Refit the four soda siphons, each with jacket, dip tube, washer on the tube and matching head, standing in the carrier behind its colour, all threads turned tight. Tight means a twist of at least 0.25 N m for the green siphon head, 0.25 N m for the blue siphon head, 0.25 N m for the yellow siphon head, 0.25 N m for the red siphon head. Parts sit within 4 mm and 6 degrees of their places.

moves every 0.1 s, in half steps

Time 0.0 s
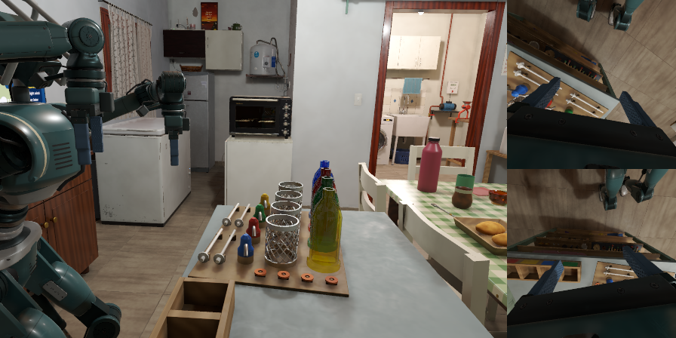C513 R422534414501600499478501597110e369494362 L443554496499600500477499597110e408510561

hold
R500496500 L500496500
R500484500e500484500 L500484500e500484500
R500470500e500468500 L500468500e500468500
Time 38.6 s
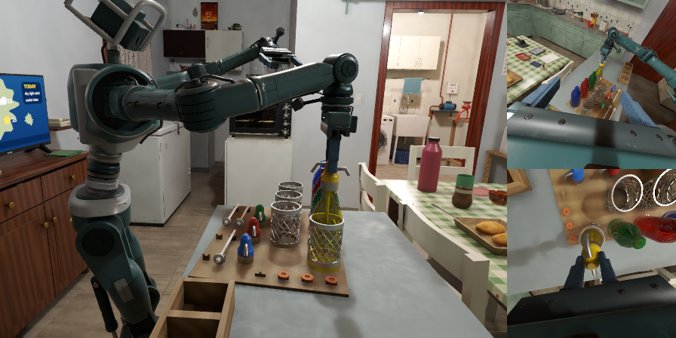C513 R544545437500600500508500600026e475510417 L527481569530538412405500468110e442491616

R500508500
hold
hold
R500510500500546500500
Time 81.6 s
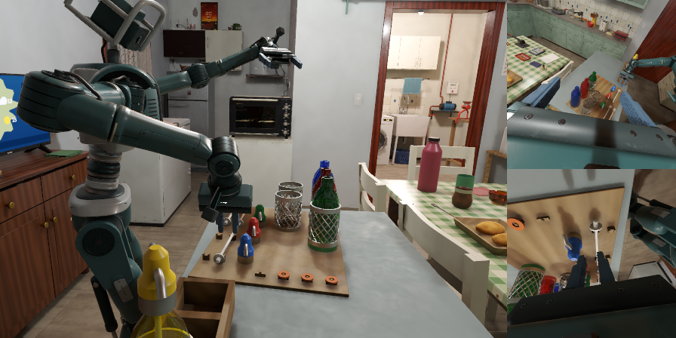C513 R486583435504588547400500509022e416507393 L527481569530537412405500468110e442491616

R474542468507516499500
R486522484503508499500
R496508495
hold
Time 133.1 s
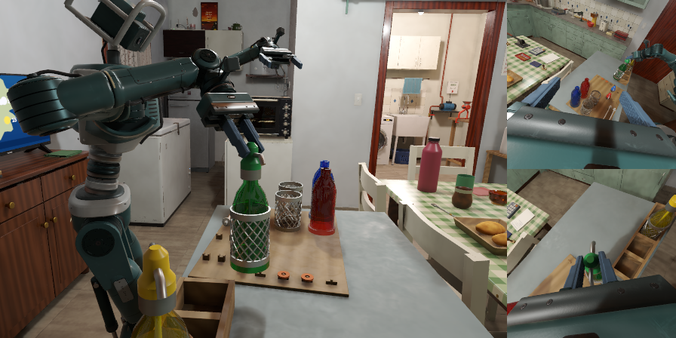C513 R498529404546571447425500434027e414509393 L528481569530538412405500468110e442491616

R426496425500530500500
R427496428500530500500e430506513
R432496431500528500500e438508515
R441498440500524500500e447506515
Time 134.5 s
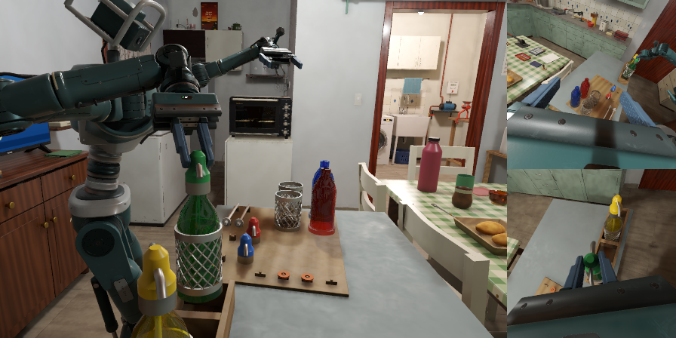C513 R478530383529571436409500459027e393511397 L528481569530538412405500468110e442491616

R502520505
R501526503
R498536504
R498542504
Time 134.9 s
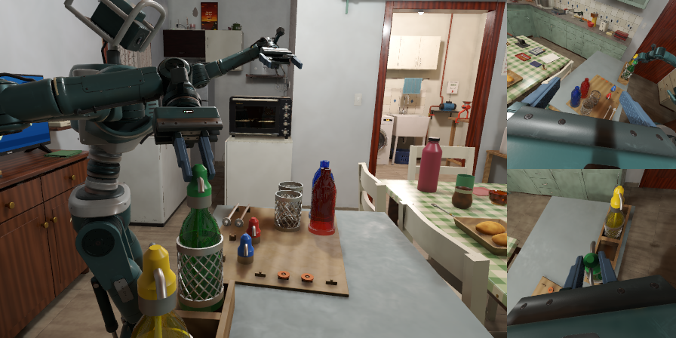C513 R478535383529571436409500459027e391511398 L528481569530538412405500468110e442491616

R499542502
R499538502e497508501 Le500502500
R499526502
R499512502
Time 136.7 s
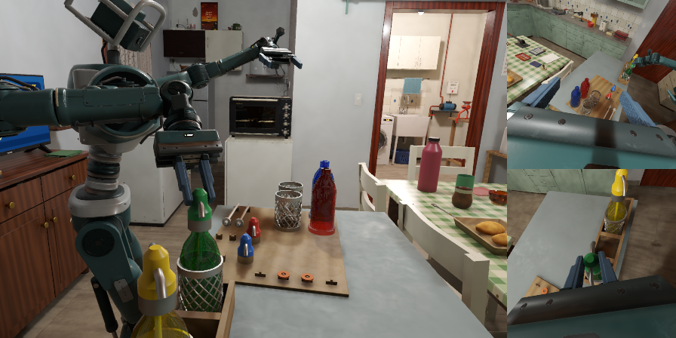C513 R478545383529571436409500459028e390512398 L528481569530538412405500468110e442491616

hold
hold
R500500500
R495494509
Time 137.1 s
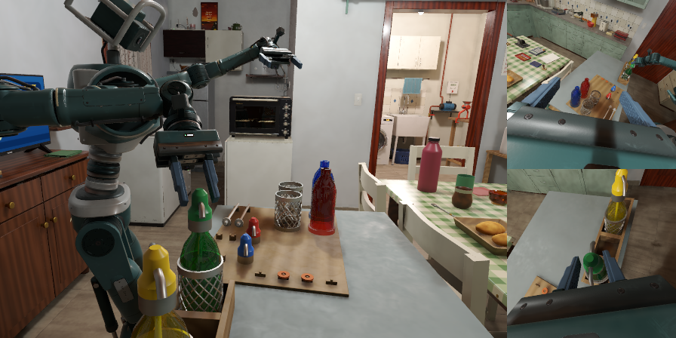C513 R478545383530570435409500459041e390512398 L527481569530538412405500468110e442491616

R491482522502500501540
R499470545505498503540
R518462568509494505540
R536468587514492507538e577466477
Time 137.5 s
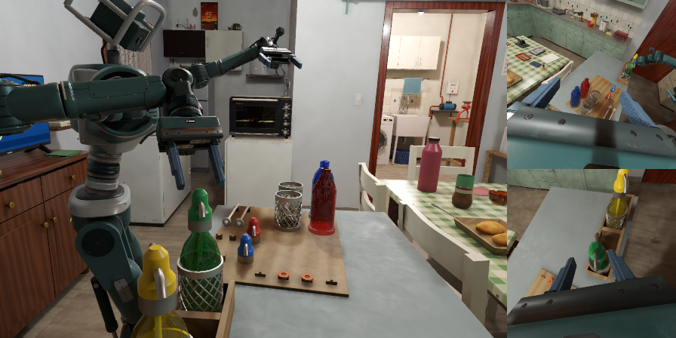C513 R478541390530573438410500457059e395511396 L527481569530537412405500468110e442491616

R547484599519492510500e599440479
R553506607521490511500e609454485
R556528608521490511500
R555540606520490513500
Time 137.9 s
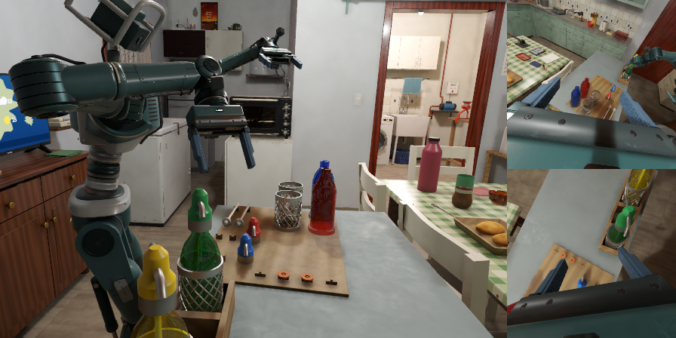C513 R490540416527584453413500450093e419503393 L527482569530537412405500468110e442491616

R557542607519488512500
R555542606519488510500
R553542607521488511500
R553542607520490513500
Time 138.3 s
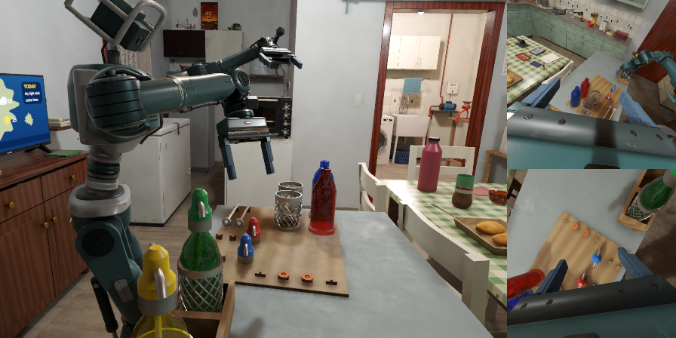C513 R502549440522592468418500443093e446508397 L527481569530538412405500468110e442491616

R554542609519490515500
R554542607519488512500e597528555
R553542607519488512500
R553540607519488512500
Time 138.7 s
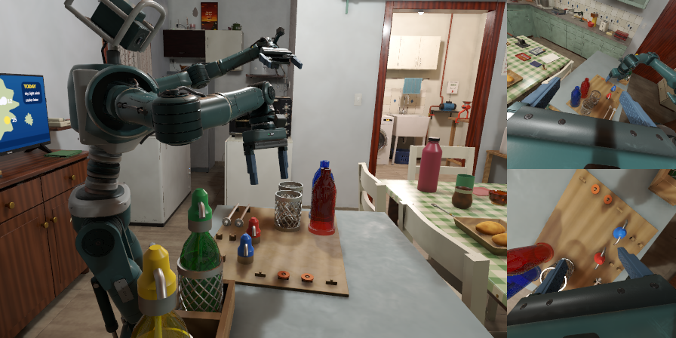C513 R513559464514598483423499437093e467515410 L527481569530538412405500468110e442491616

R553542607518488514500
R553540602518490514500
R549536596516490513500
R537528576513492509500
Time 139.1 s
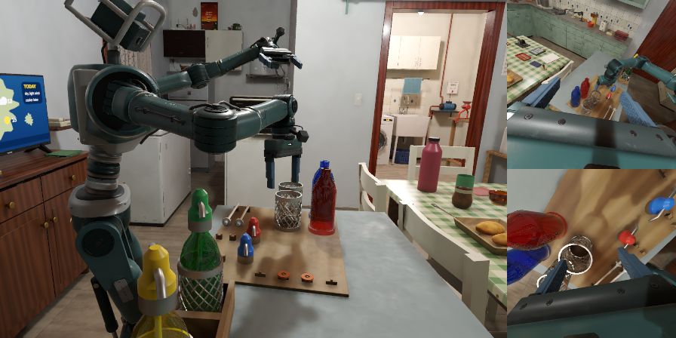C513 R523567484504600494427499431093e482522427 L528481569530538412405500468110e442491616

R524518549508494506500
R515510524505498503500
hold
R502500501
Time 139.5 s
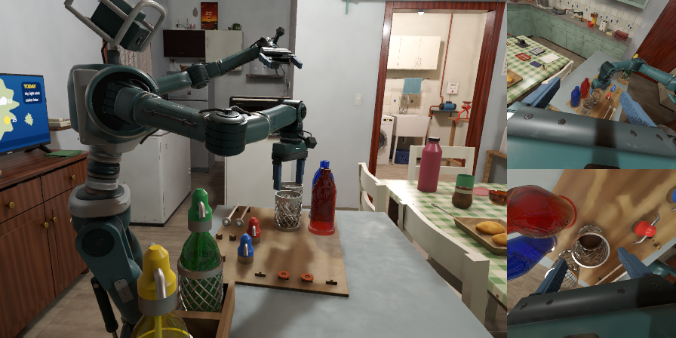C513 R527570494499600500430499429093e485524433 L527481569530538412405500468110e442491616

hold
hold
hold
R499502497
R501512498
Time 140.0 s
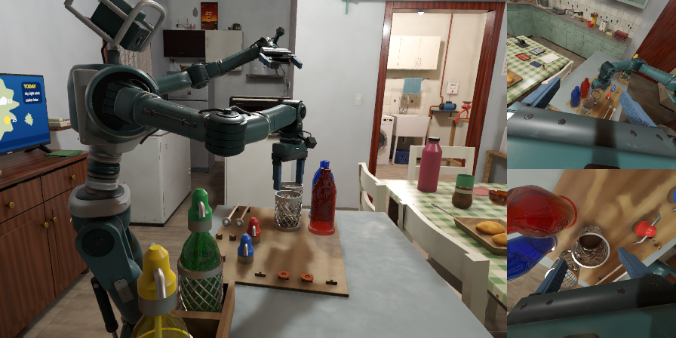C513 R527571494500600500430500429093e485524432 L527481569530537412405500468110e442491616

R502524501
R502532501
R502534501500498500500
R500526500
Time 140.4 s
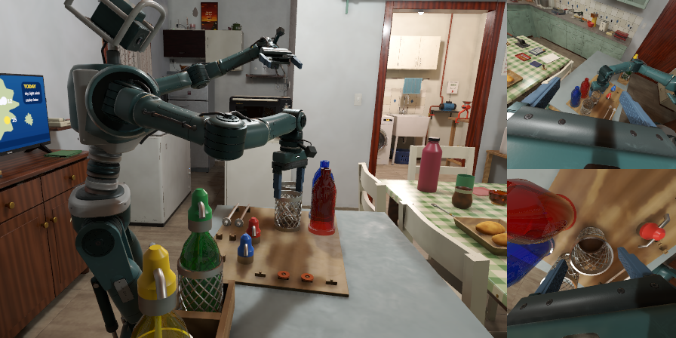C513 R528577494500600500430500428093e485526433 L527481569530538412405500468110e442491616

R500516500500500500478
R500506500
hold
hold
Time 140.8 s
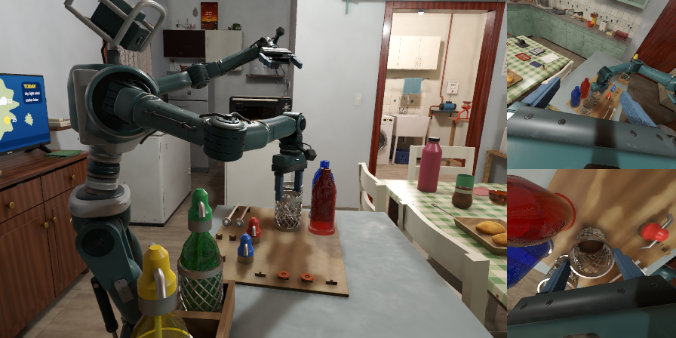C513 R528579494500600500430500429077e485527433 L527481569530537412405500468110e442491616

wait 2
R500498500500500500492
R500486500
R500470500
R503446499
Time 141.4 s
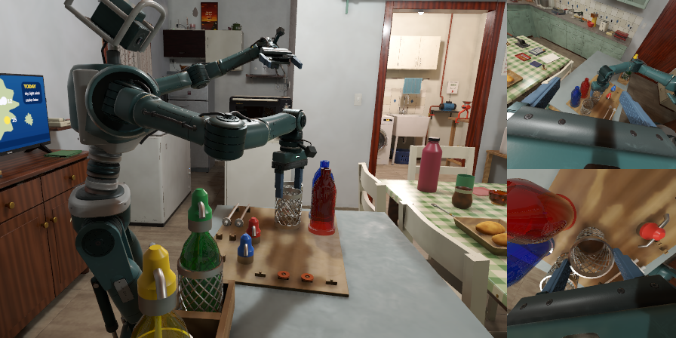C513 R528576494500600500430500429077e485526433 L527481569530537412405500468110e442491616

R504424500
R509404500e511460508
R512394499e512454511
R513386498e513440514
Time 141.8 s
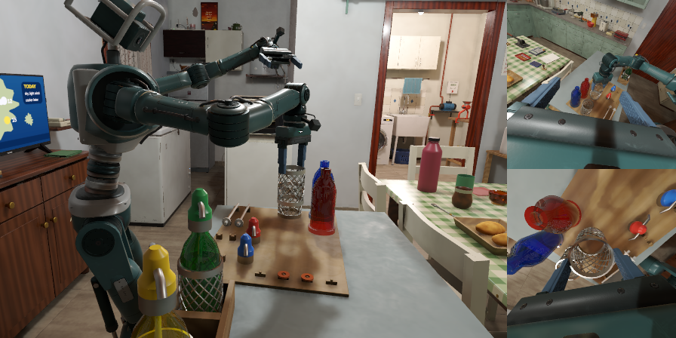C513 R530556494500600500430500429077e487518434 L527481569530537412405500468110e442491616

R515384497e510420515 Le500498500
R520388497e505408516
R530400495e505416525
R559434490e505434534
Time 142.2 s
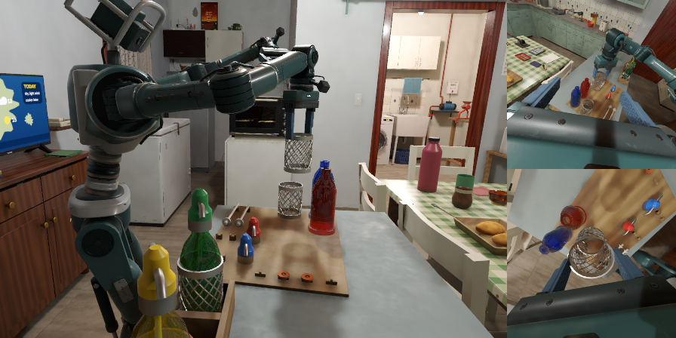C513 R533534493499600500430500428077e489500438 L527481569530537412405500468110e442491616

R586470486e515458553
R590494484
R574504487499500497500
R542506493
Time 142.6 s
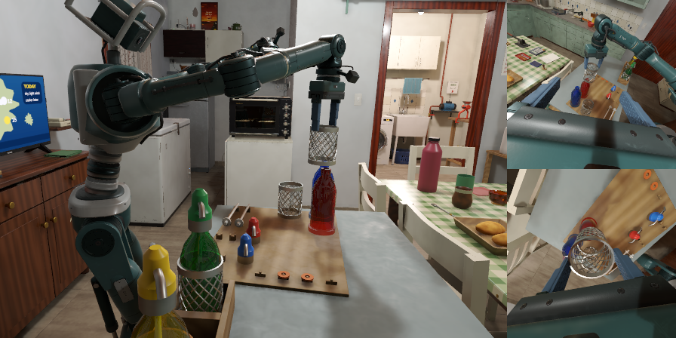C513 R552528490499600501430500429077e492494450 L528482569530538412405500468110e442491616

R513504498
hold
hold
hold
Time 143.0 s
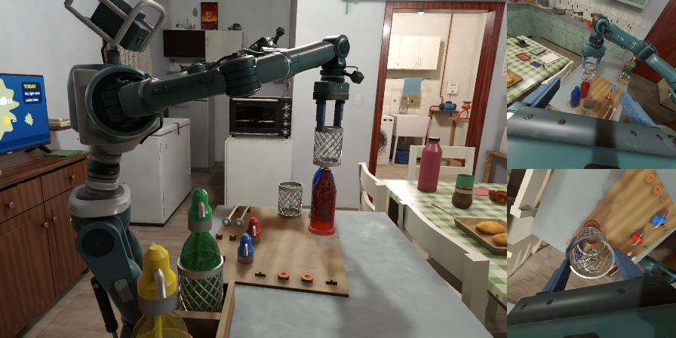C513 R553528490500600500430500428077e492494451 L527481569530537412405500468110e442491616

hold
R502520501
R502544501
R500566500
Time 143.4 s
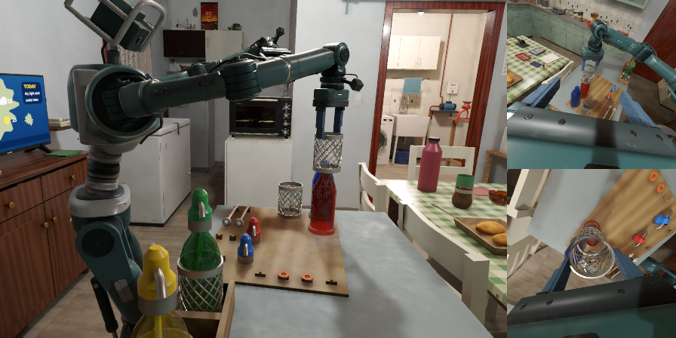C513 R553534490500600500430500429077e492496451 L527481569530537412405500468110e442491616

R500580500
R500580500
R500576500
R500574500
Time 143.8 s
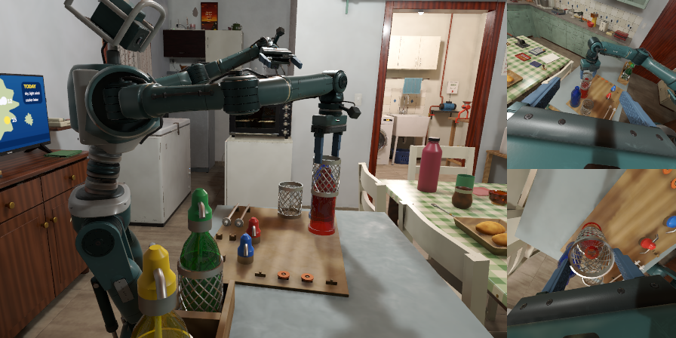C513 R553552490500600500430500429077e493504447 L527481569530538412405500468110e442491616

R499576502
R502578501
R502578501
R500568500
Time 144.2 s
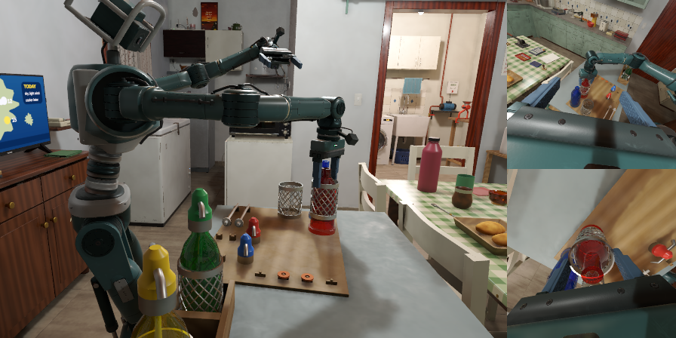C513 R553569490500600500430500429077e493512446 L527481569530538412405500468110e442491616

R499552502
R499534502
R500518500
R500508500
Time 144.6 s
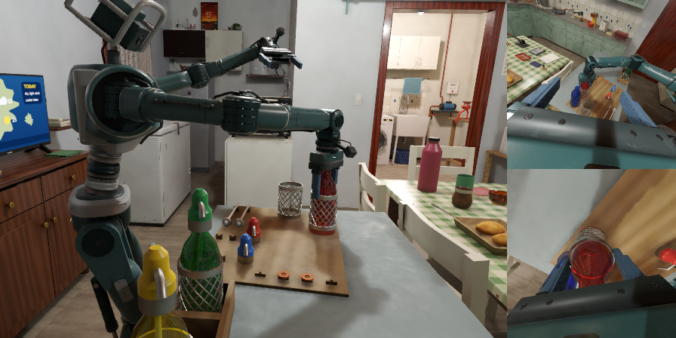C513 R553576490500600500430500429077e493515446 L527481569530538412405500468110e442491616

hold
hold
R500500500500500500517
hold
hold
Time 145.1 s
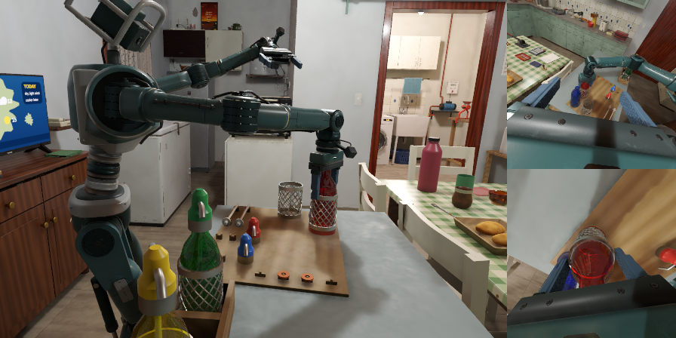C513 R553576490500600500430500429087e493515447 L527481569530537412405500468110e442491616

R500500500
hold
hold
R499488502
R496470503500502500500
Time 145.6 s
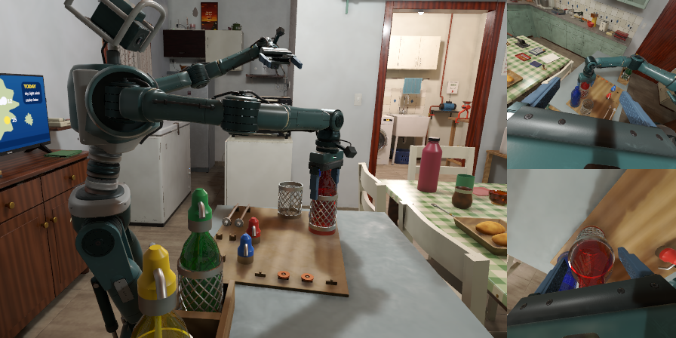C513 R553575490500600500430500429094e493515446 L527481569530537412405500468110e442491616

R484450514503508504500
R461436536507520508500
R440440545512530511500
R426460538515534510500e481484459
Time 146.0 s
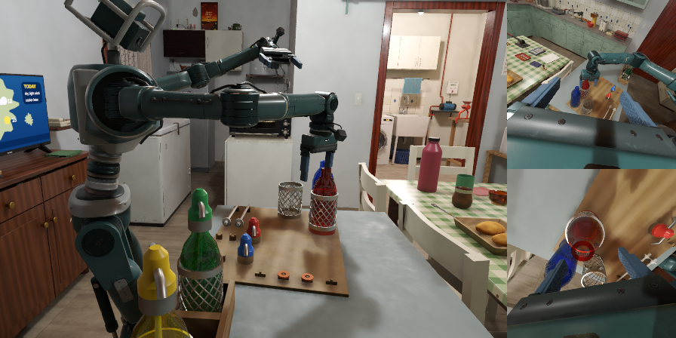C513 R545563496496600505421500439094e492511444 L527481569530537412405500468110e442491616

R413488520517536511500
R404520502519536512500
R400542488519536510460
R398552483519536507460
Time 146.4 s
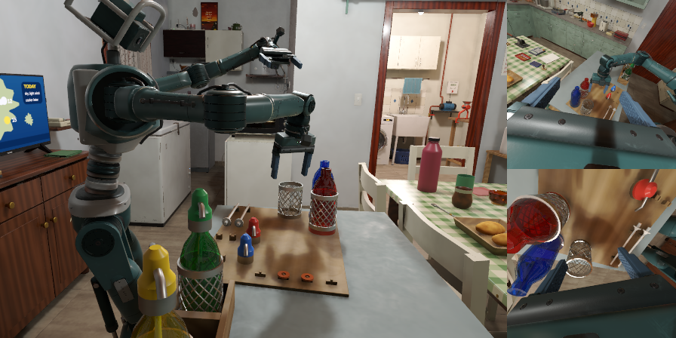C513 R526565498492598520407501462089e484513428 L527481569530537412405500468110e442491616

R397556482519536507460
R396558479521536507460
R397558478522536505460
R400554479521536504460
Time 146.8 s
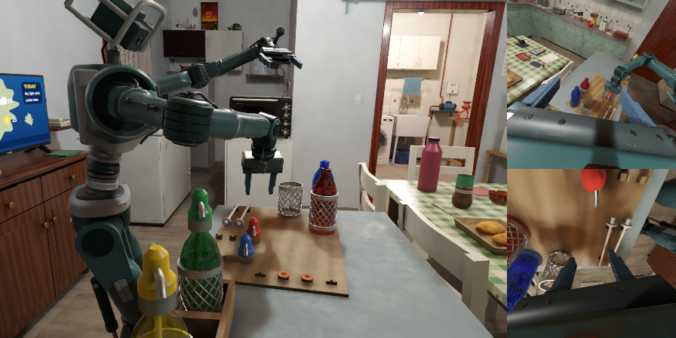C513 R506576493496594534401501485058e467516410 L527481569530537412405500468110e442491616

R404552481519534503500
R413548481518532500500
R430538486513526500500
R455524492509516500500
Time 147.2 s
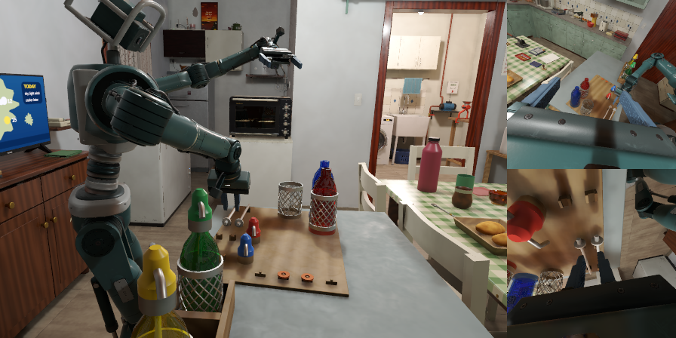C513 R485587489506588547401500513022e451513400 L527481569530537412405500468110e442491616

R475512496504508500500
hold
R498502499
R501502498500500500500
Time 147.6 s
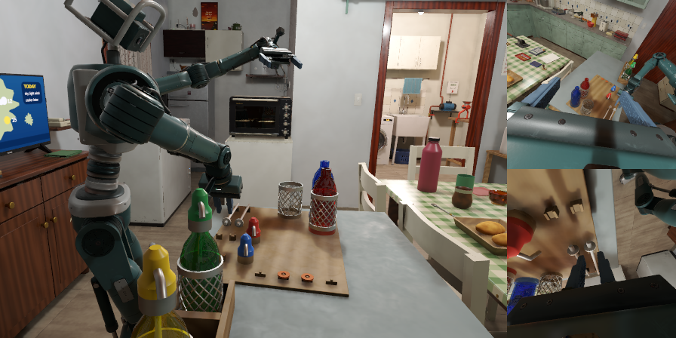C513 R482589488508587549401500516022e448512398 L527481569530537412405500468110e442491616

hold
R500500500
hold
R501506498
R500516496
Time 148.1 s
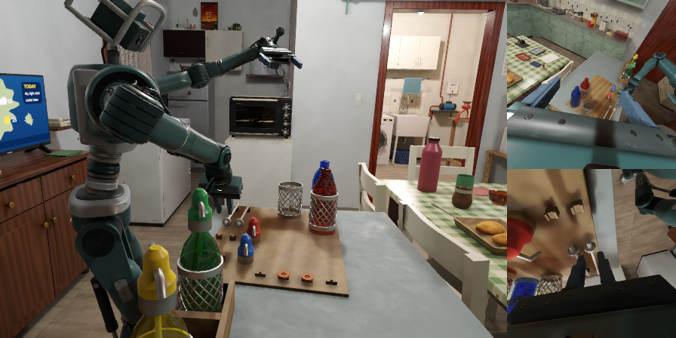C513 R482590488508587549401500516022e448512398 L527481569530537412405500468110e442491616

R500528496502502501500
R502536496503502499500
R501536498
R501528503
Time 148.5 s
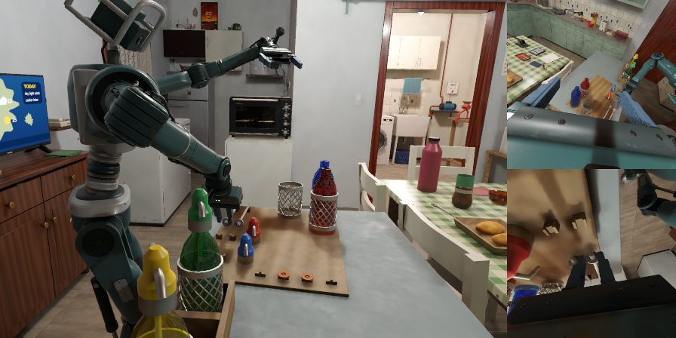C513 R482597487509586550401500517022e450514399 L527481569530538412405500468110e442491616

R501520507
R502512505
R501506503500502500478
hold
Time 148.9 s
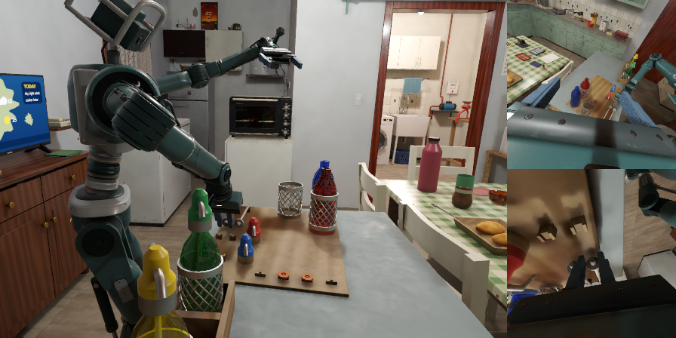C513 R482600488509586550402500518020e452516400 L527481569530537412405500468110e442491616

hold
R500500500
hold
hold
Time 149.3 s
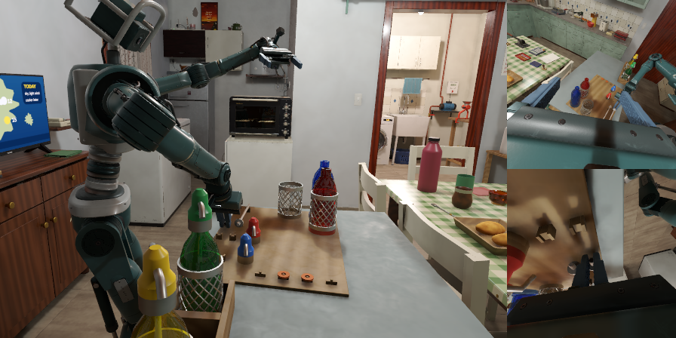C513 R482600488509586550402500518008e452516400 L527481569530537412405500468110e442491616

R500490500500498500500
R502472501
R513450500490488502500
R530428498474468502500
